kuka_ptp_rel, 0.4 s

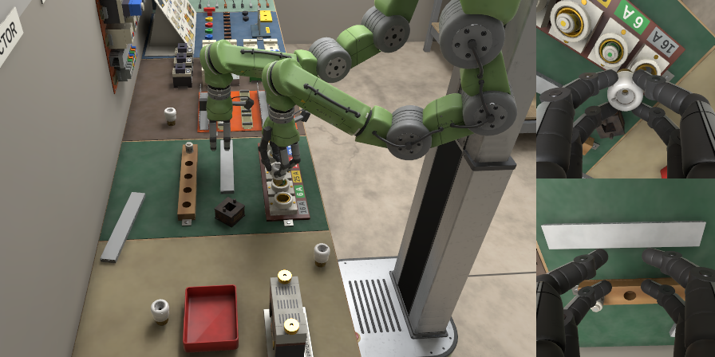R joints -14 13 41 52 48 -132 -28, 571 -74 94, 3 0 -100, 0 100 0, 32, tips 19 -24 146, 18 24 146, -18 24 146, -18 -24 146. L joints -19 -27 70 71 116 151 79, 423 86 123, 0 1 -100, -56 83 0, 13, tips 19 14 147, 18 -15 146, -18 -15 147, -18 15 146. Torso joints 805. Base. Camera 549 1083 927, -8 -76 -64, -100 8 2

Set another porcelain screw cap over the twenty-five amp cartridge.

R: PTP_REL {A1 5.65, A2 17.18, A3 -12.89, A4 -11.15, A5 -5.54, A6 9.11, A7 -11.25}
R: GRIP(32.6)
L: PTP_REL {A1 -11.43, A2 7.82, A3 -5.15, A4 -2.31, A5 -0.97, A6 1.01, A7 19.58}
L: GRIP(0.0)
